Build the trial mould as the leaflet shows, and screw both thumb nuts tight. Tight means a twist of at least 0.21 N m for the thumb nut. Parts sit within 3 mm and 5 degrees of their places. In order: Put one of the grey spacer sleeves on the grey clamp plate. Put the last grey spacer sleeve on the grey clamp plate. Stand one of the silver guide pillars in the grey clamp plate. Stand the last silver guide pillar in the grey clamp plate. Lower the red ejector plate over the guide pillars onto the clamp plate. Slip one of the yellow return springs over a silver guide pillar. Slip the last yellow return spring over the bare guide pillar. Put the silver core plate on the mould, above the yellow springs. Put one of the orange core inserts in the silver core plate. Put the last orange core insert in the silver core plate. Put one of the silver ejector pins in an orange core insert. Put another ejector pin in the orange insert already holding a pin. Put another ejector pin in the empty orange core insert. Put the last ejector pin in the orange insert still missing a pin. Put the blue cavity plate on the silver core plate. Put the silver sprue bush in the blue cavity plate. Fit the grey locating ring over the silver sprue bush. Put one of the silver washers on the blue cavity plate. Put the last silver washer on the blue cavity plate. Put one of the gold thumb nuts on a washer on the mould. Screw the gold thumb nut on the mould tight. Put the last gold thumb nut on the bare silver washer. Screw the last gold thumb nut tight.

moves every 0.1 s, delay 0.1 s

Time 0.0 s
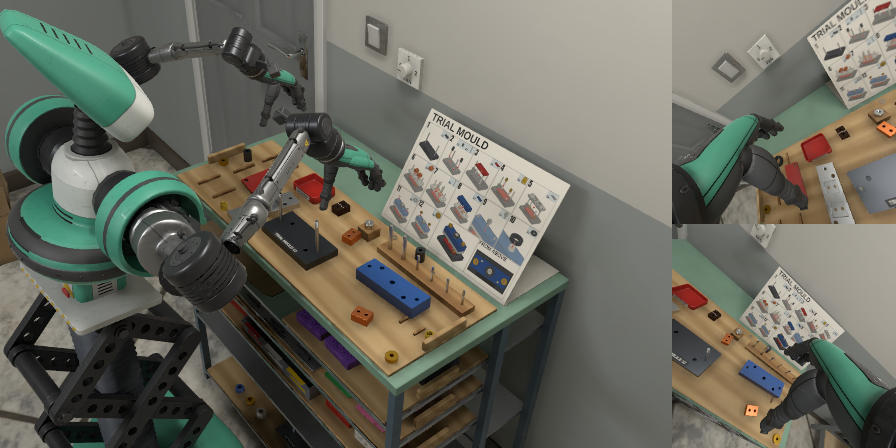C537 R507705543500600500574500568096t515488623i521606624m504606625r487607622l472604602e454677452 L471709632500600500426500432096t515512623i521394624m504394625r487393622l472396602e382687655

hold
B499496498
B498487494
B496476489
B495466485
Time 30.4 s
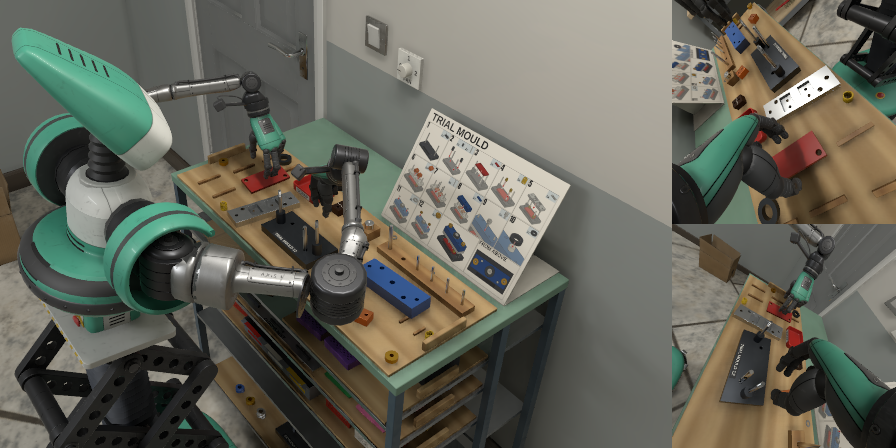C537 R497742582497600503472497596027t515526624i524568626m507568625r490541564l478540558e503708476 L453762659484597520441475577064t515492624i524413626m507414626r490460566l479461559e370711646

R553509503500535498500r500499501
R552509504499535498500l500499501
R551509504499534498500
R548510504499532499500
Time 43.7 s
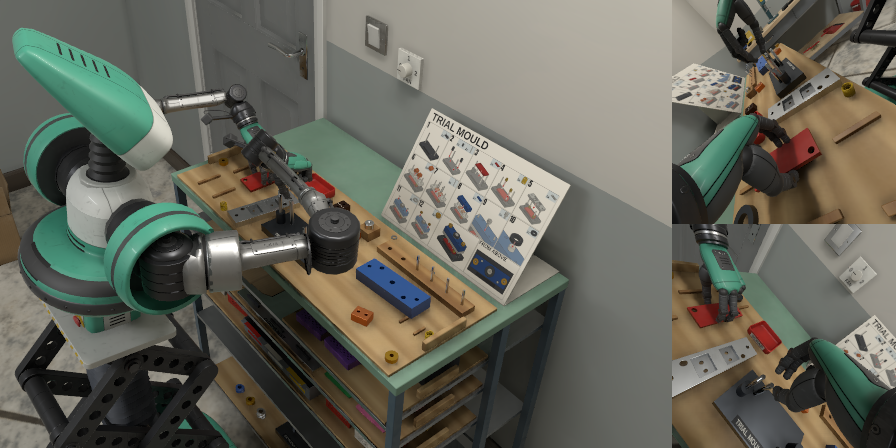C537 R474748607506600507553491585017t515531624i524563626m506563625r490540566l479539559e501706507 L451773661508599491440512579044t515482624i524423625m506421626r490458556l478458551e365719645

L497501504
hold
hold
hold
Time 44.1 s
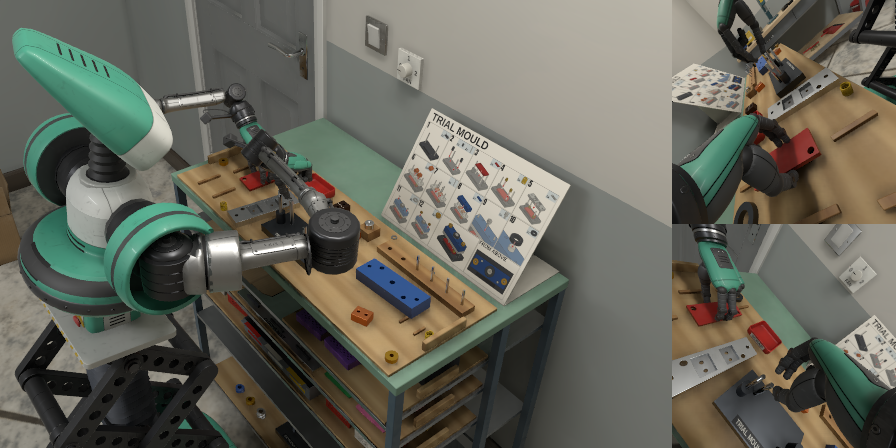C537 R474748607506600507553491585017t515531624i524563626m506563625r490540566l479539559e501706507 L451772662508599491440512579044t515481624i524423625m507421626r490457556l478458551e365719645

L498501502498500499500
L497501503496499497500
L498502503
L499502502498500499500
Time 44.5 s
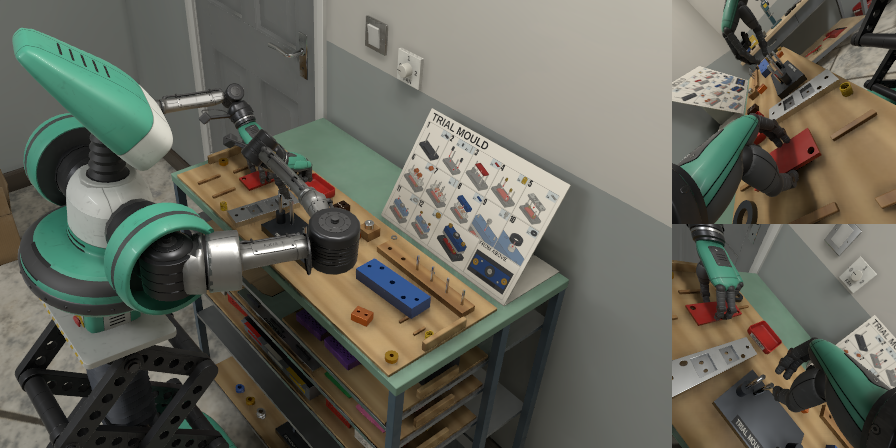C537 R474748607505600507553491585017t515531624i524563626m506563625r490540566l479539559e501706507 L450772662511599488440516578044t515481624i524423625m507421626r490457556l478458551e364720645

hold
hold
hold
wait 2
L500500500500500500500
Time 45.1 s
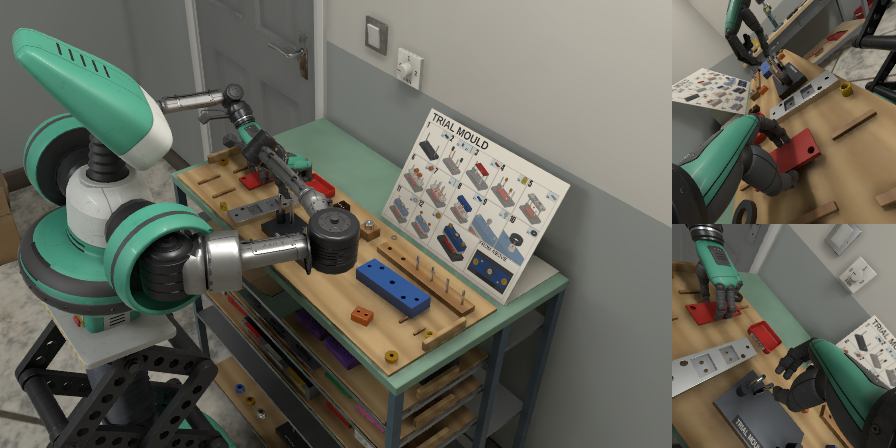C537 R474748607506600507553491585017t515531624i524563626m506563625r490540566l479539559e501706507 L450772662512598487440518578044t515481624i524423625m507421626r490457556l478458551e365720645

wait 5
L500500500
hold
Lm500508498
Lt501497500i499501500m500504499r500501502l500501501
Lt500505501i500495500m500497499r500501504l501502505
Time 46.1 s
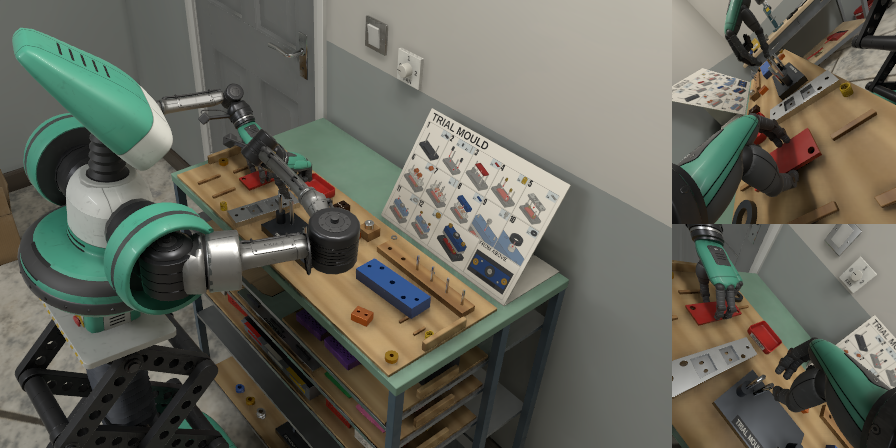C537 R474748607506600507553491585017t515531624i524563626m506563625r490540566l479539559e501706507 L450772662512598487440518578044t515482624i524423625m507421626r490457556l478458551e365720645

Lt500510500i500491500m500493499r500502508l501503506
Lt500511500i500491500m500492499r500501505l501501507
Lt500508500
Lt500503500m500498500r500500502
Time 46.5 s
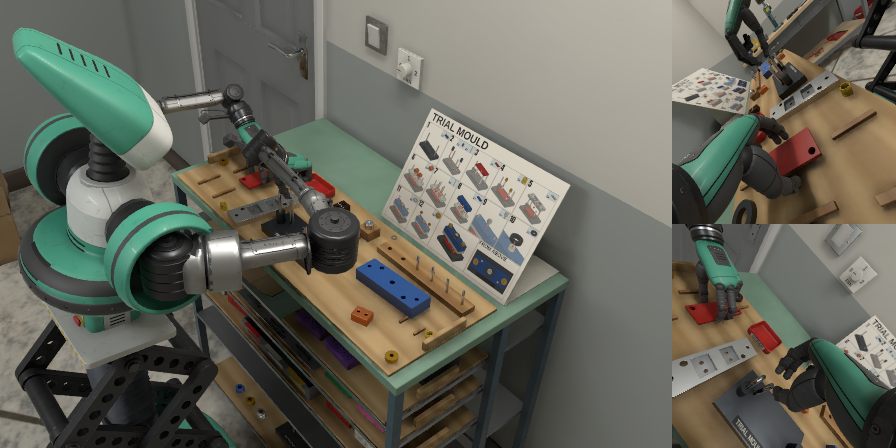C537 R474748607506600507553491585017t515531624i524563626m506563625r490540566l479539559e501706507 L450773662512598487440518578061t515491624i524415625m507414625r490459563l479461557e365720645

Lt500502500
L500500500501500501500r500500502l500500501
L501501498505500504500r500500502
L503502496508501507500
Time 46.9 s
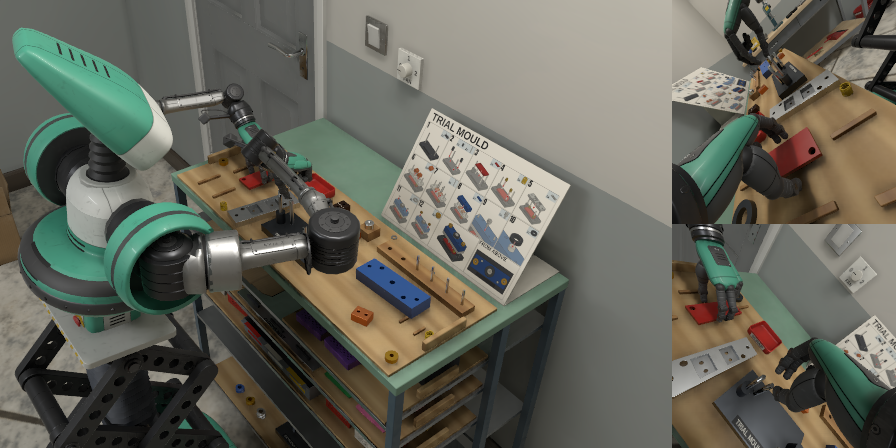C537 R474748607506600507553491585017t515531624i524563626m506563625r490540566l479539559e501706507 L450773662511599487440517578064t515493624i523414625m507413625r490459564l479461559e365720645

L504503495509501508500r500501501
L504503495509501507500t500499500
L503501497506500504500
hold
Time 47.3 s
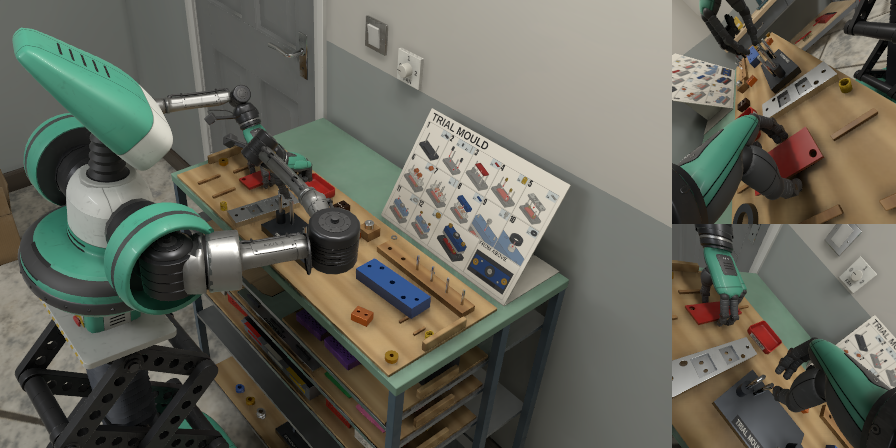C537 R474748607506600507553491585017t515531624i524563626m506563625r490540566l479539559e501706507 L451774661501600500440500580064t515493624i523414625m507413625r490460566l479461560e366719645

hold
hold
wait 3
Lt500496500i500504500m500503500
Lt500494500i500505500m500505500
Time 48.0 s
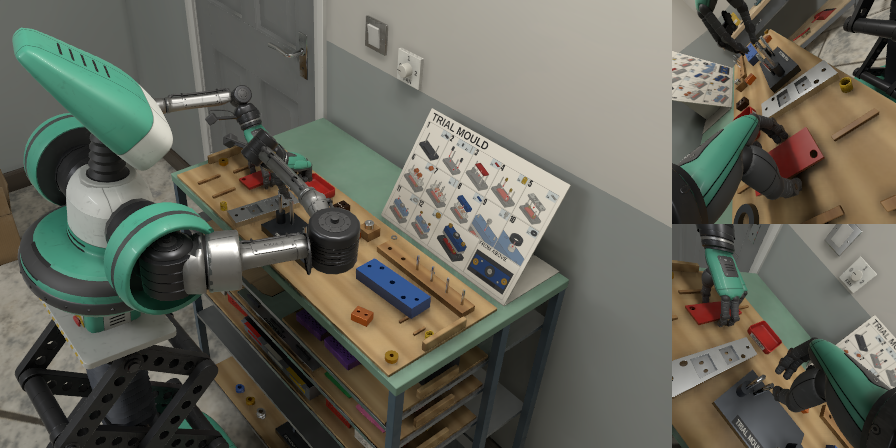C537 R474748607506600507553491585017t515531624i524563626m506563625r490540566l479539559e501706507 L451774661500600501440500580064t515493624i523414625m507413625r490460566l479461560e366718645

Li500505500
Lt500495500i500505500m500505500
Lt500501500i500505500m500505500
Li500505500m500505500
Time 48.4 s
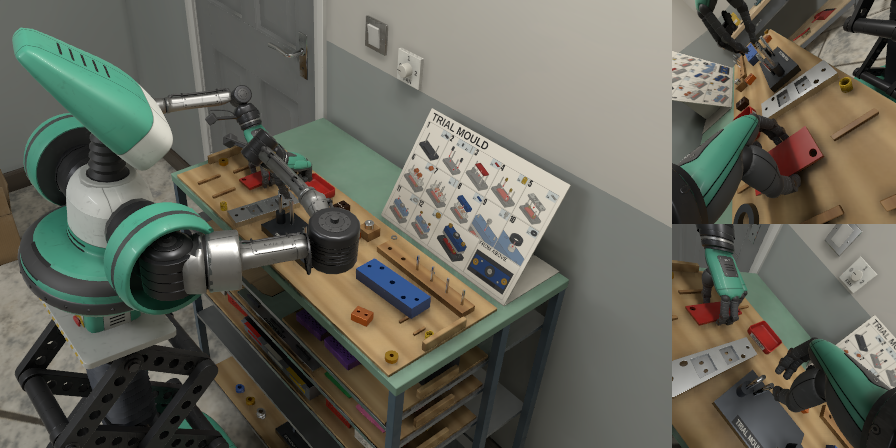C537 R474748607506600507553491585017t515531624i524563626m506563625r490540566l479539559e501706507 L451774661500600501440500580053t515487624i523420625m507419625r490460566l479461560e366718645

Li500499500m500505500
Li500498500m500505500
Lt501495500i500502500m500501500
Lt501487499i500507499m499503499r500499498l500500498
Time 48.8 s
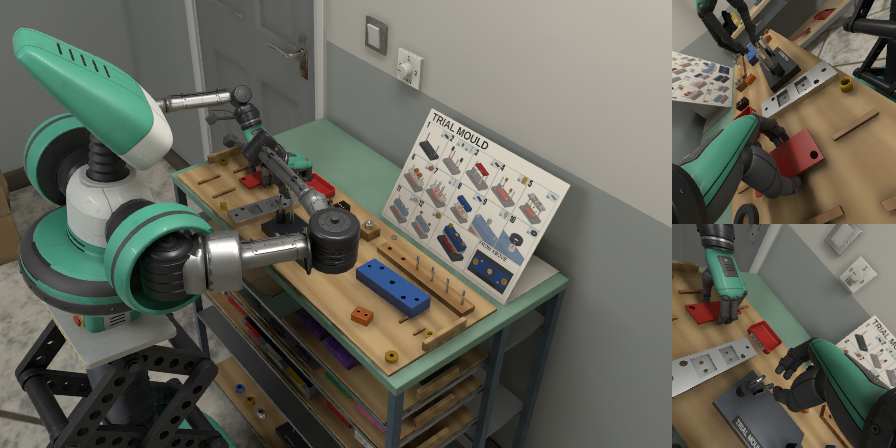C537 R474748607506600507553491585017t515531624i524563626m506563625r490540566l479539559e501706507 L451774661500600501440500580053t515490624i524420625m507423625r490460566l479461560e366719645

Lt501481498i499510499m499506498r500500497
Lt501481498m500508498l501500497
Lt501481498i499510499m500509498r500500497
Lr500500497l501499498
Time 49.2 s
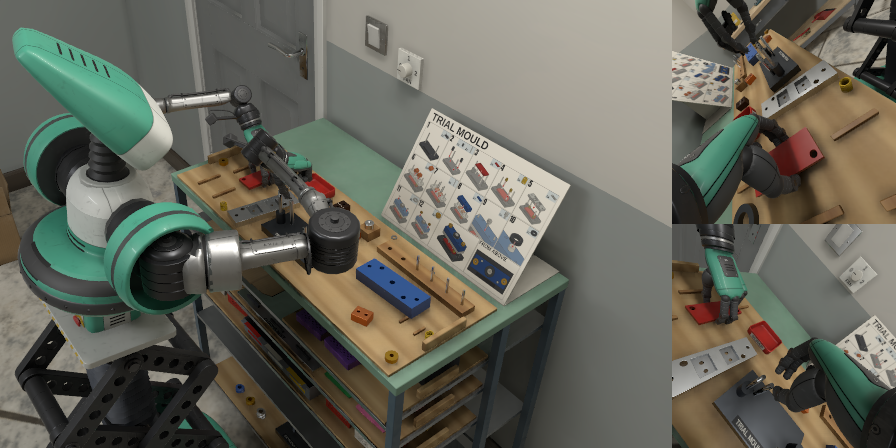C537 R474748607506600507553491585017t515531624i524563626m506563625r490540566l479539559e501706507 L451774661500600501440500580049t515487624i523423625m506423625r490460563l479461557e366719645

Lr500500497l500500498
Lr500500497l500500498
hold
Lr500499497l500499498
Rt500494501i499507502m500496497
Rt500481503i498522503m499485484
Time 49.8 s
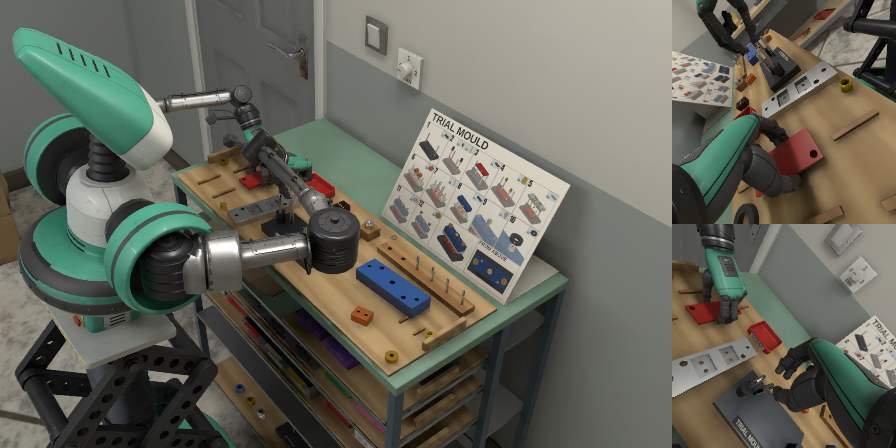C537 R474748607506600507553491585017t515531624i524563626m506563625r490540566l479539559e501706507 L451774661500600501440500580049t515487624i523423625m506423625r490460559l479460554e366718645

Rt500468501i495533500m499480466 Lr499499498l500499498
Rt501464498i493533497m501486457
Rt501474496i495523496m501497469
Ri496511497m501501483 Lt500481498r500498499
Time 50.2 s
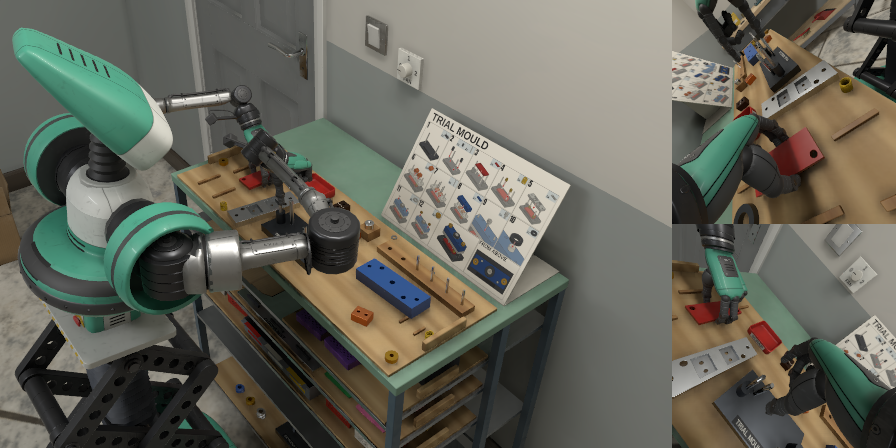C537 R474748607506600507553491585052t515502626i519595627m505542592r490540566l479539559e501706507 L451774661500600501440500580049t515487624i523423625m506423625r490459556l478459552e366718645

hold
hold
R499488500t500507501i500497501m500500499 L500496499
R501476498t500512501i500491501 L500491499
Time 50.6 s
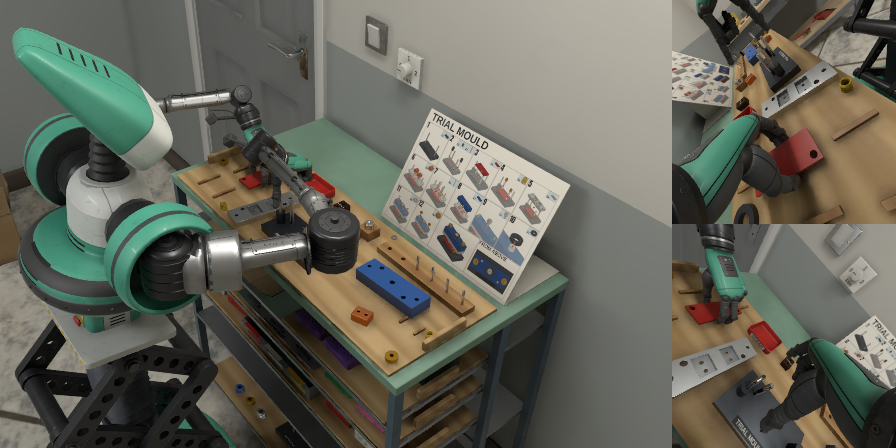C537 R474748607506600507553491585071t515488623i515605624m506544575r490540566l479539559e501706507 L451774661500600501440500580049t515487625i523423625m506423625r490457556l478458551e366718645

R507466491500501500500t500515501i500489502 L501483496500497500500
R515465481500503501500t499512500i499488500 L503479491500494500500
R524471470501503502500t499512500i499488500 L507477484500490500500
R531480461501504503500t500513500i500489500e507494456 L510479478500486500500
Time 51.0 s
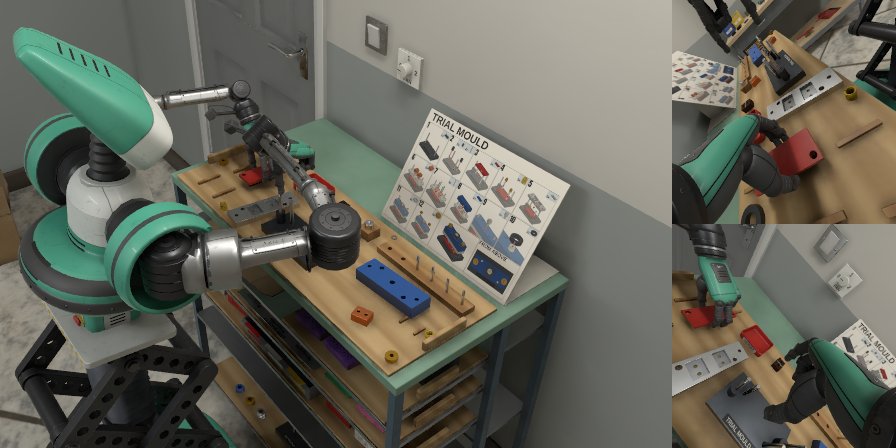C537 R477736604505600507554491584050t515503625i515594626m506544574r490540566l479539559e502702503 L452769659500600501437500577049t514487625i523423625m506423625r490457556l478458551e364717646

R535486458500504504500t500514500i500488500e506496448 L512478473500483500500
R536488458500504503500t500511500i500488500 L513477470500481500500
R535496458500504503500t500509500i500488500 L513477470500479500500
R535503458500505503500t500498500i500498500 L514477469499479500500e493488501
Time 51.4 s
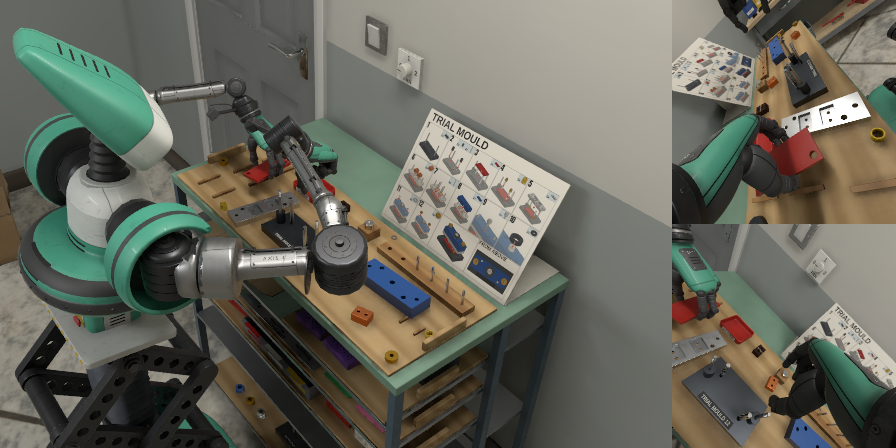C537 R491730587501600508559492580028t515519625i515578626m506544574r490540566l479539559e504701484 L457760649500600501421499561049t514487625i523423625m506423625r490457556l478458551e359714646

R535509458500505503500t501502499i501495499m500500498r500501498l500500499 L514477469499479499500
R535513458501505503500t500501500i500497500m500499500r500501500l500500501 L514476469500480499500
R535515458501504503500t500504500i500495500m500500501l500500501 L513476470500479500500
R535514458501504503500t500504500m500500501r500500501l500500501 L514477470500479500500
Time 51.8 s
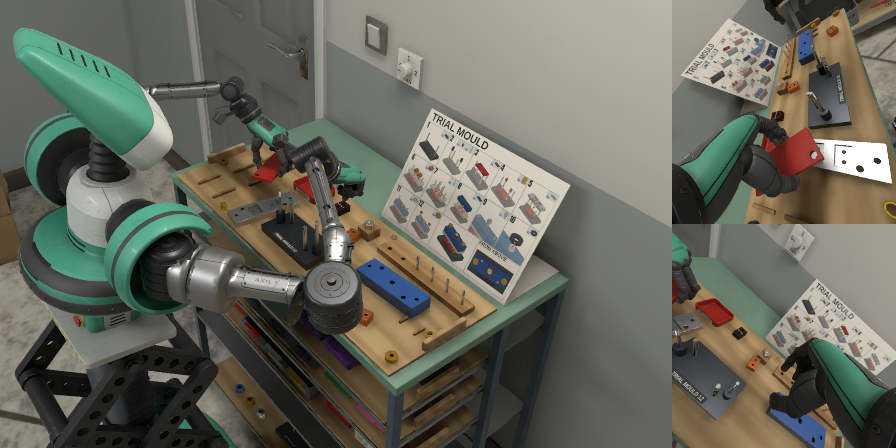C537 R505732570498600510565494576021t515521624i516572625m506543573r490541565l479539559e500704463 L462751637500600500407500536049t514487625i523423625m506423625r490457556l478458551e357710647

R535514458501504503500i500497499m500501500r500500499l500500499 L514480469500479500500
R535515459501505503500t500504499i500495499m500500497r500500497l501500497 L514483469500480500500
R535515459501505502500t499500500i500499500m500501500r500499500l501500500 L514488469500479500500t502481497
R535514459501505502500t500502500i500497500m500500499r500500499l501500499 L514494470500479500500
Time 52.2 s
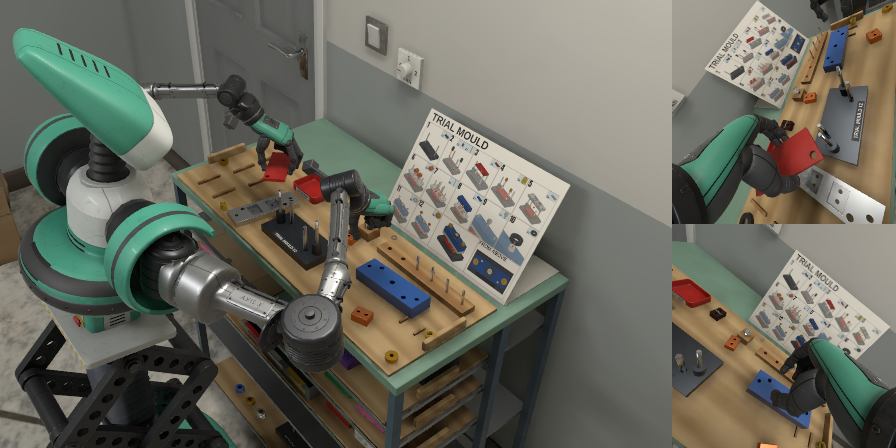C537 R519739553494599511569496572016t515525624i515568625m506544573r490541565l478539559e492705446 L468743624500600500400500507049t514487625i524423625m506423625r490457556l478458551e363707647

R534514458501504503500t500502500m500500498r500500498l500500499 L514498470500479499500
R534515458501504503500t500499500i500501500m500500501r500500501l500500501 L514499470500479499500e533494496
R535515458501505503500t500499500 L514499469500480500500e537493494
R535514459501505502500 L514499469500480500500e541494491
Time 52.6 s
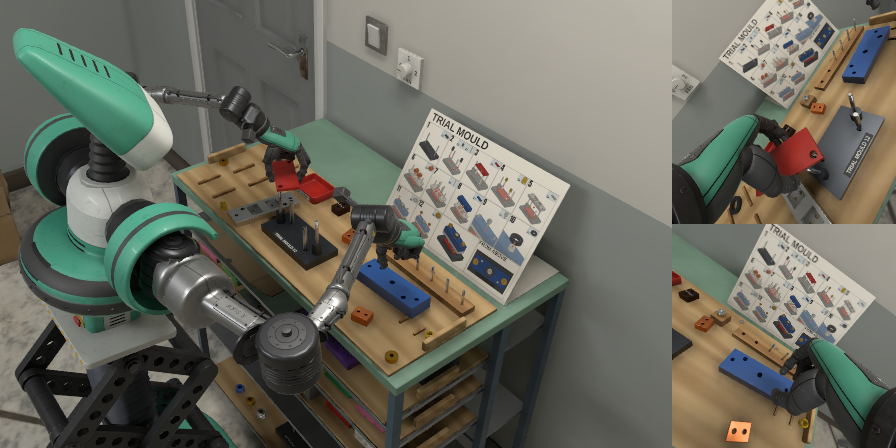C537 R531744539491599513573497568013t515527624i516566625m506544572r490540564l479539558e484704435 L473741614501600500402501482049t514487625i524423625m506423625r490457556l478458551e375705646

R534515459501505502500 L514500469499480500500e542496488
R532514461501504502500 L514500470499480500500
R525510469501503502500 L512504474500482500500
R517507479501502501500 L510511478500485500500
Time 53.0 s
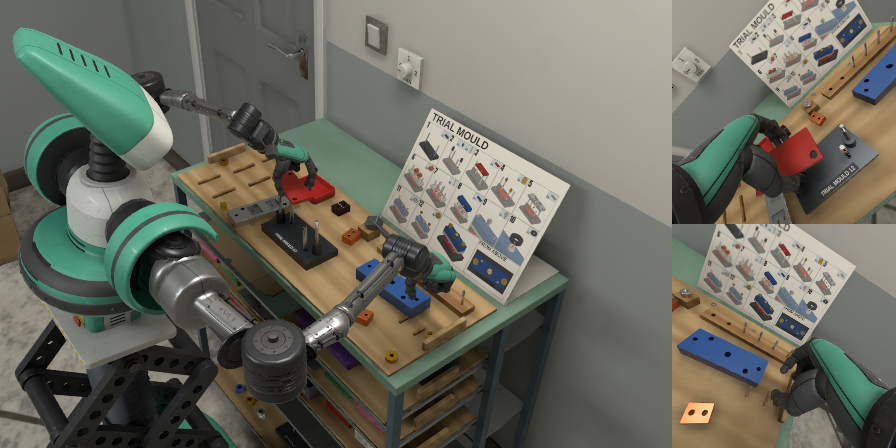C537 R546751520489598516578499563015t515526624i516568625m506544574r490540566l479539560e479703431 L479741599501600499412500452049t514487625i524423625m506423625r490457556l478458551e391703641

R508503490 L506517487500491500500
L502520494500496500500
L499517499
R499499500 L499510500
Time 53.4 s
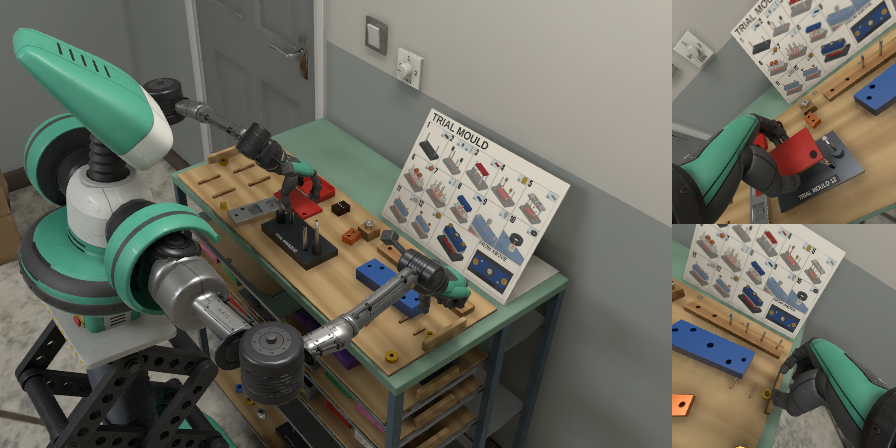C537 R551753514488598517579499561015t515526624i516568625m506544574r490540566l479539560e478703430 L482748593500600500421500439049t514487625i524423626m506423625r490457556l478458551e400706637

L500504500
hold
hold
hold
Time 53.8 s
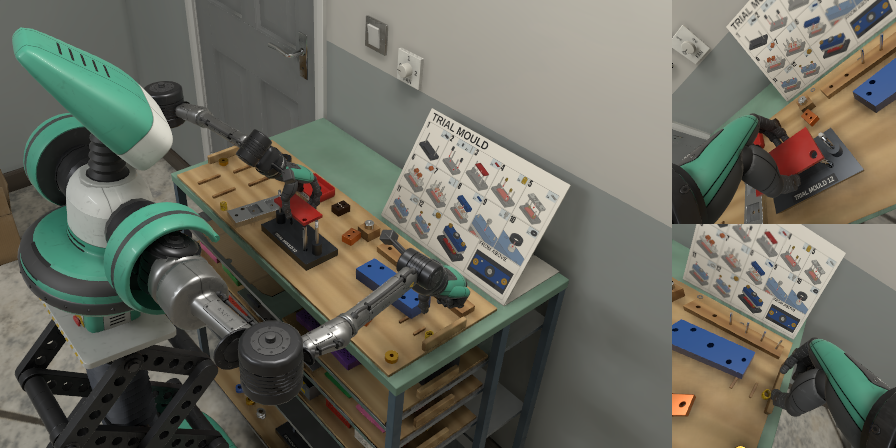C537 R551753514488598517579499561015t515526624i516568625m506544574r490540566l479539560e478702430 L482751593501600500421500439049t514487625i524423626m506423625r490457556l478458551e400707637

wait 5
R499499499
hold
hold
hold
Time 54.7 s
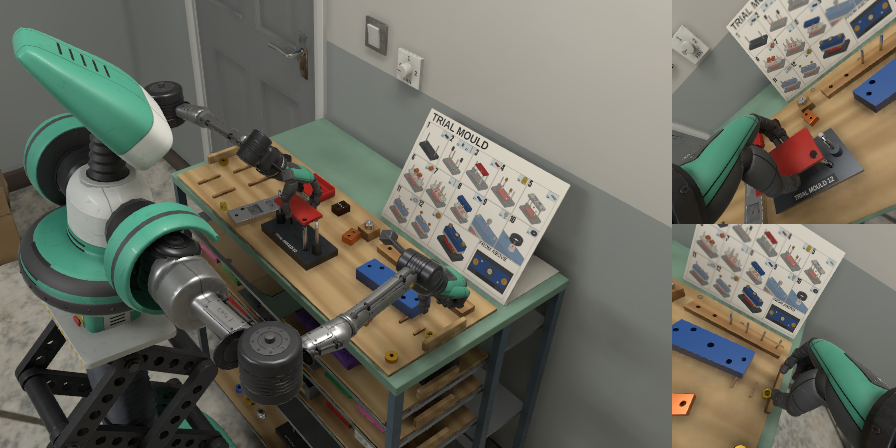C537 R551753514488598517579499561015t515526624i516568625m506544574r490540566l479539560e478702430 L482751593501600500420500439049t514487625i524423626m506423625r490457556l478458551e400707637

L499500500
L499503499501500501500
L499505498
L500505498501500502500
L500504500
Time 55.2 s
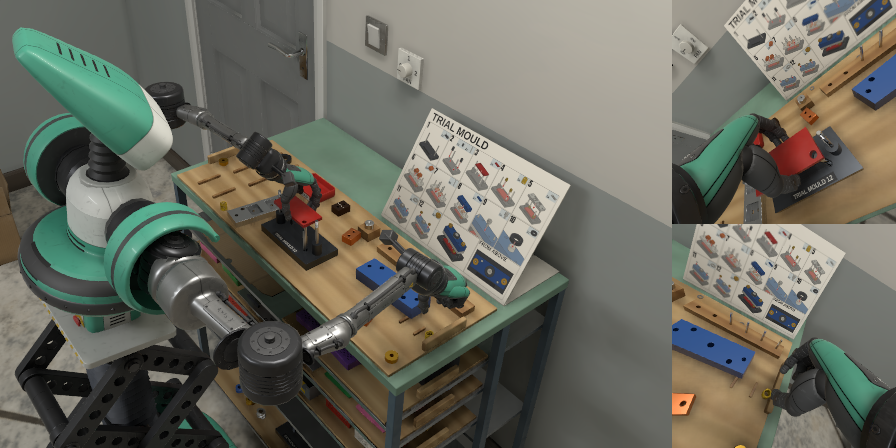C537 R551753514488598517579499561015t515526624i516568625m506544574r490540566l479539560e478702430 L482752593500600501421500439049t514487625i524423626m506423625r490457556l478458551e401707637

L500503502
L500503502
hold
L499501499
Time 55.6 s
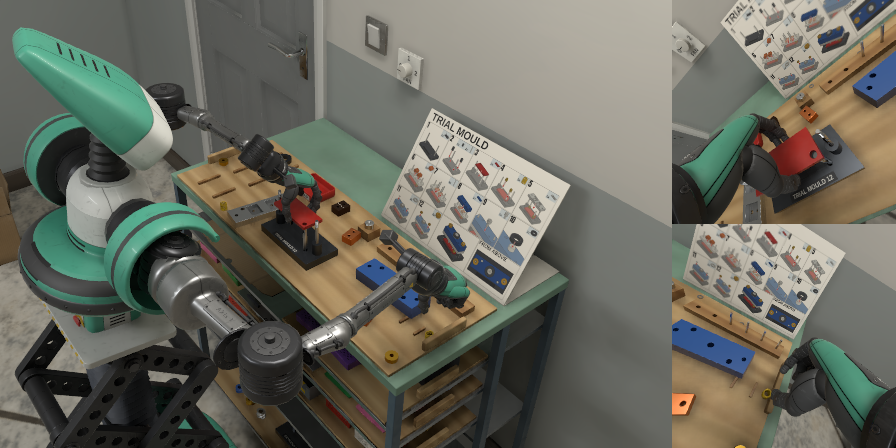C537 R551753514488598517579499561015t515526624i516568625m506544574r490540566l479539560e478702430 L482754593498600501421499439049t514487625i524423626m506423625r490457556l478458551e401708637

L499501499
hold
L500501500
L500502500
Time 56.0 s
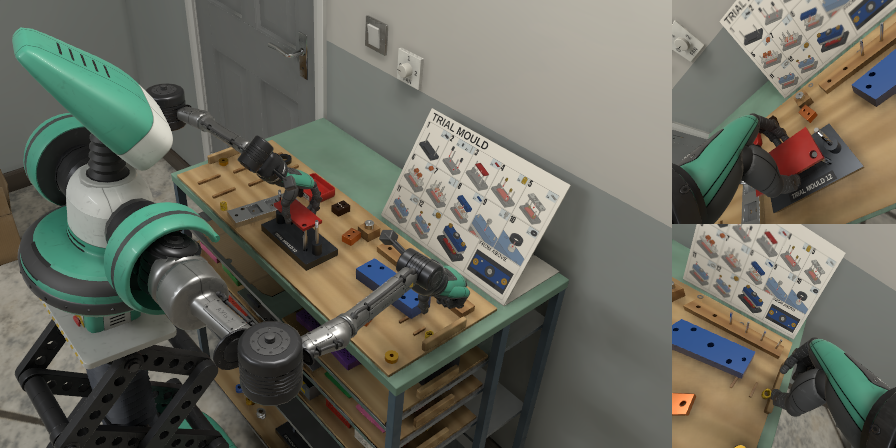C537 R551753514488598517579499561015t515526624i516568625m506544574r490540566l479539560e478702430 L482754593498600501421499439049t514487625i524423626m506423625r490457556l478458551e401708637

L500502500
L500501500
hold
hold
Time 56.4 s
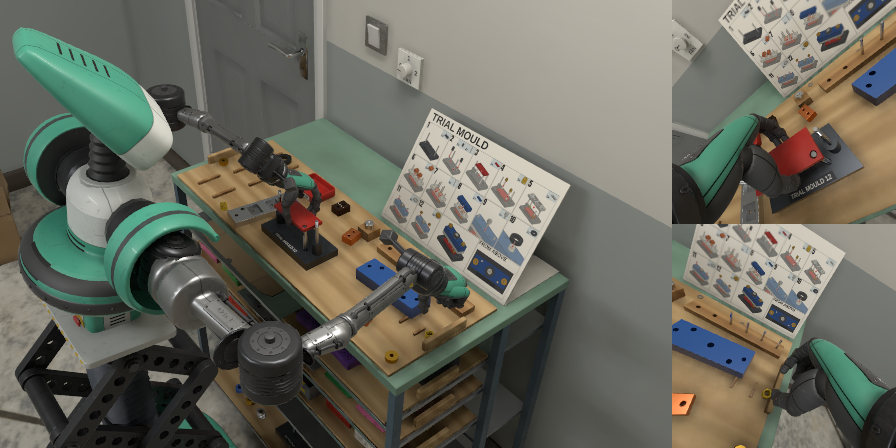C537 R551753514488598517579499561015t515526624i516568625m506544574r490540566l479539560e478702430 L482755593498600501421499439049t514487625i524423626m506423625r490457556l478458551e401709636

L500507500e500500500
L500515500e500502500
L500521500
L499521500
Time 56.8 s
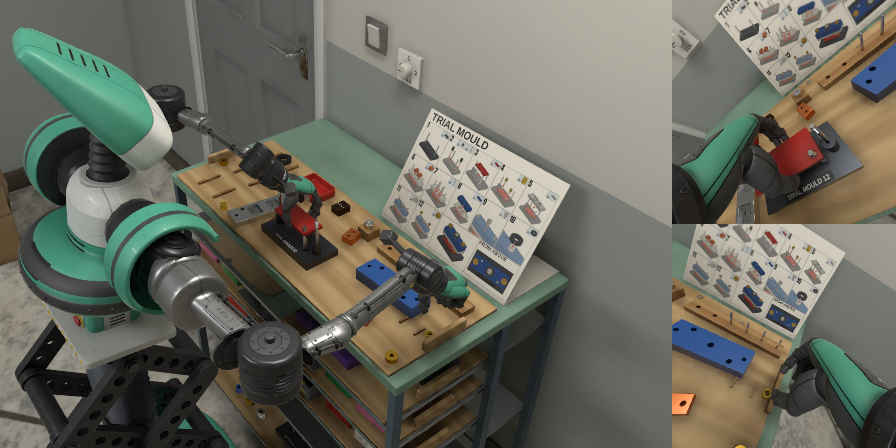C537 R551753514488598517579499561015t515526624i516568625m506544574r490540566l479539560e478702430 L482759593498600501421499439049t514487625i524423626m506423625r490457556l478458551e401709636

L499522500
L500521500500499499500
L500517499
L500511499
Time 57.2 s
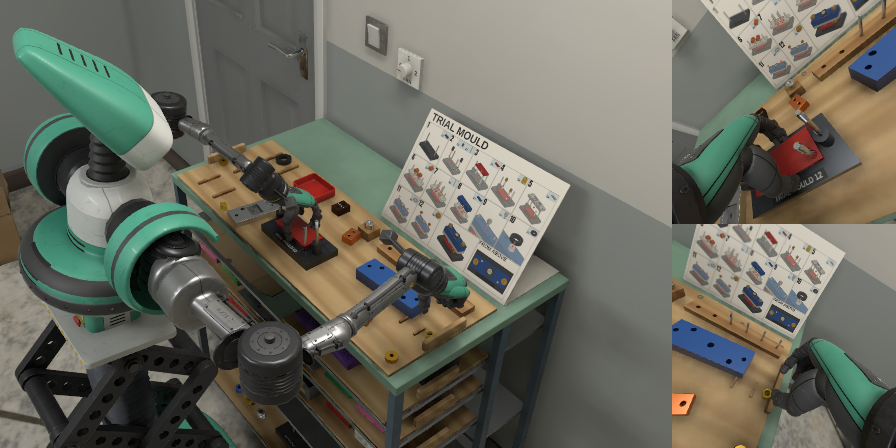C537 R551753514488598517579499561015t515526624i516568625m506544574r490540566l479539560e478702430 L482768593499600501421500439049t514487625i524423626m506423625r490457556l478458551e401714636

L500505500
hold
hold
hold
L499504500500501501500
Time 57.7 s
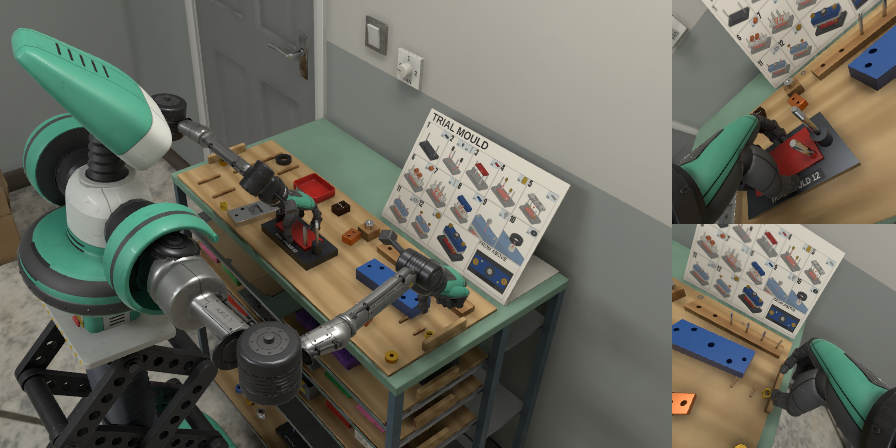C537 R551752514488598517579499561015t515526624i516568625m506544574r490540566l479539560e478702430 L482769593500600501421500439049t514487624i523424625m506423625r490457556l478458551e400715636

L500504499
hold
L499504501
L498505501
L498505499500500502500
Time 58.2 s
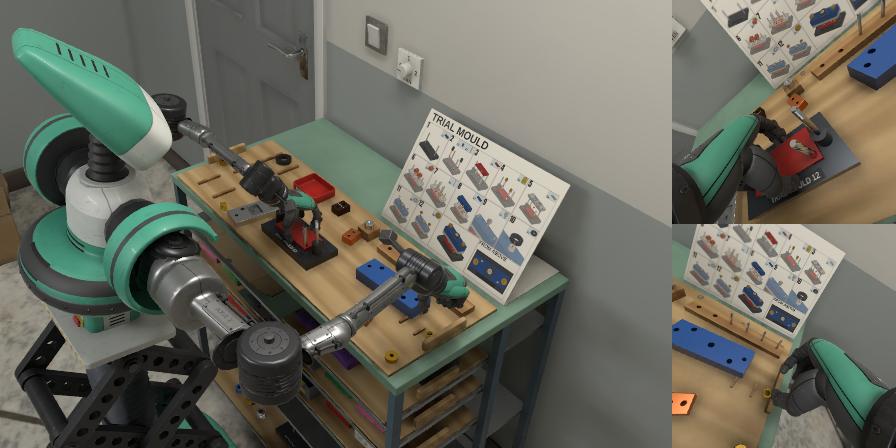C537 R551752514488598517579499561015t515526624i516568625m506544574r490540566l479539560e478702430 L482769593500600501421500439049t515487624i523424625m506423625r490457556l478458551e400715636

L499505499
L500505500
L500506501
L498506501
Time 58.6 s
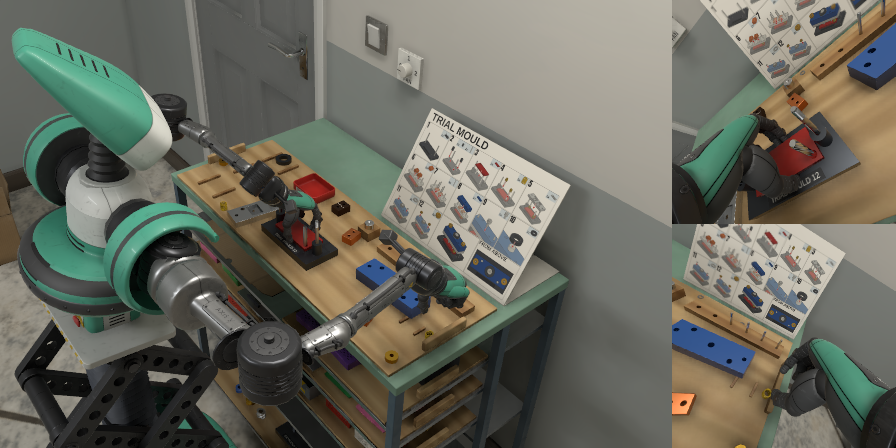C537 R550752514488598517579499561015t515526624i516568625m506544574r490540566l479539560e478702430 L482769593499600501421500439049t515487624i523424625m506423625r490457556l478458551e401715636

L498506500
L499506499
L500507499
L499508500
L500500500500500500500
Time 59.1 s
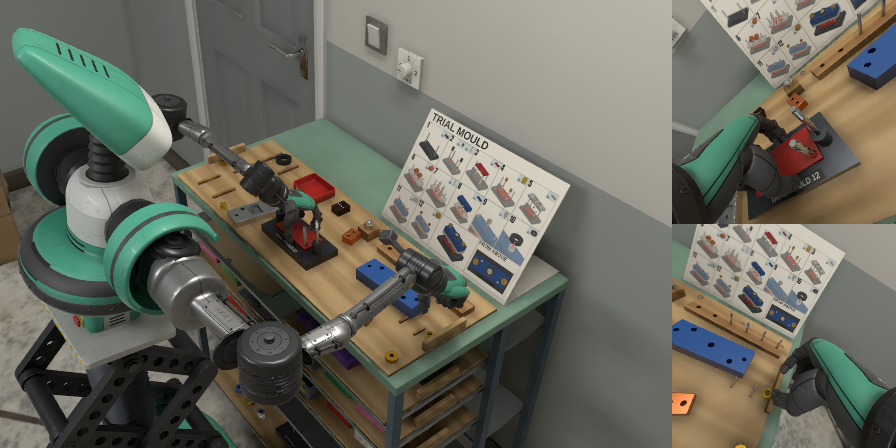C537 R550752514488598517579499561015t515526624i516568625m506544574r490540566l479539560e478702430 L482769593500600501421500439049t514487624i523424625m506424625r490457556l478458551e401715636

L500500500500500501500
L500500500
hold
hold
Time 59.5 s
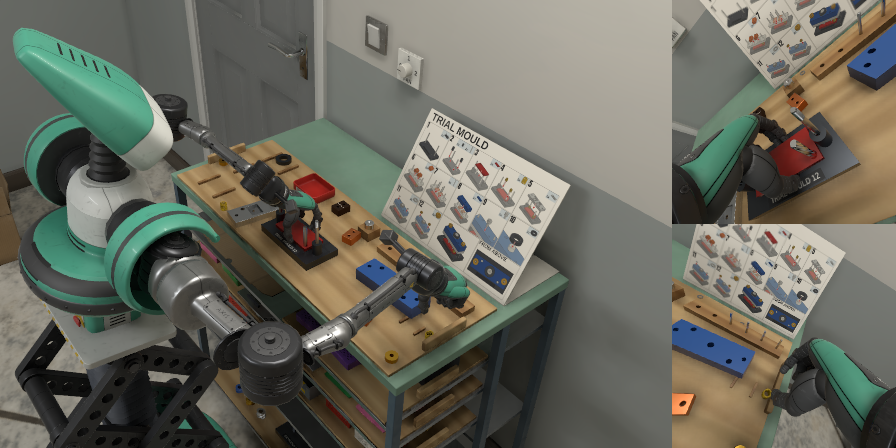C537 R551753514488598517579499561015t515526624i516568625m506544574r490540566l479539560e478702430 L483769593499600501421500439049t514487624i523424625m506423625r490457556l478458551e401715636

hold
L499500500500500502500
L499500500500501502500
hold
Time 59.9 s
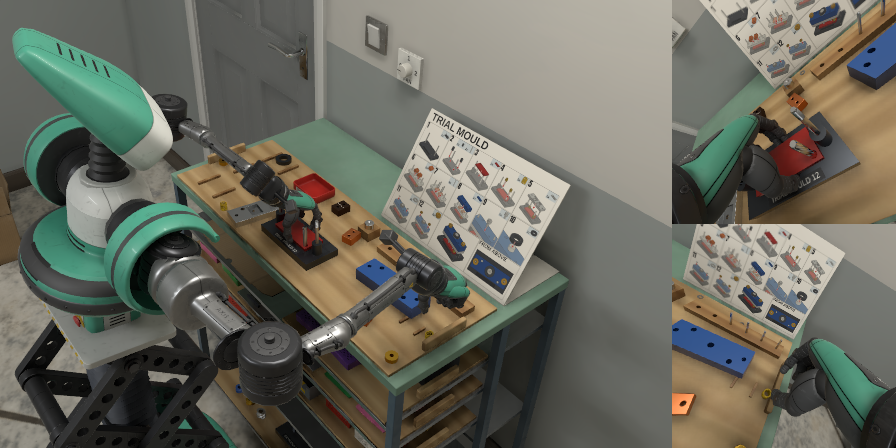C537 R551752514488598517579499561015t515526624i516568625m506544574r490540566l479539560e478702430 L482769593499600501421500439049t515487624i524423625m506423625r490457556l478458551e401715636

L499501501
L498501502
L498501500
L498501498500500501500
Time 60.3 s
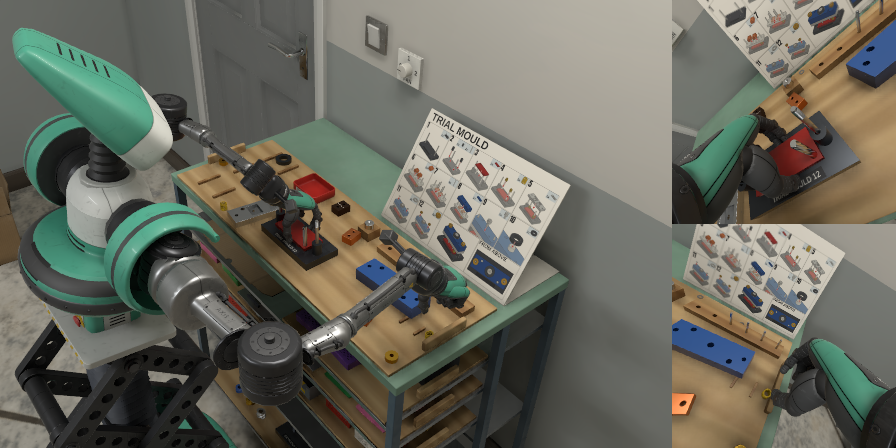C537 R551753514488598517579499561015t515526624i516568625m506544574r490540566l479539560e478702430 L482769593498600501420499440049t515487624i524424625m506423625r490457556l478458551e400715636

L500502499
L501502500
L500502501
L498502500
